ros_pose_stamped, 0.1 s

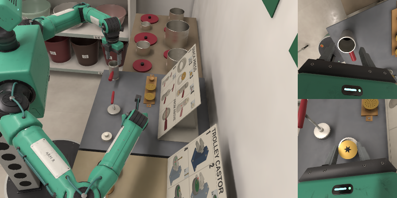R 513 -122 48, 3 70 -72, 100 -5 -1, 52. L 457 238 127, -1 1 -100, 68 -73 -1, 70. Camera 403 -907 979, 16 69 -71, 98 -18 4
right_pose: {position: {x: 0.5134, y: -0.1216, z: 0.0484}, orientation: {x: -0.672, y: -0.638, z: -0.270, w: 0.261}}
right_gripper: {position: 0.0522}
left_pose: {position: {x: 0.4566, y: 0.2382, z: 0.1271}, orientation: {x: -0.931, y: -0.365, z: 0.001, w: 0.004}}
left_gripper: {position: 0.0700}

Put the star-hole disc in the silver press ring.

right_pose: {position: {x: 0.5142, y: -0.1117, z: 0.0439}, orientation: {x: -0.672, y: -0.638, z: -0.270, w: 0.261}}
right_gripper: {position: 0.0492}
left_pose: {position: {x: 0.4543, y: 0.2386, z: 0.1086}, orientation: {x: -0.931, y: -0.365, z: 0.001, w: 0.003}}
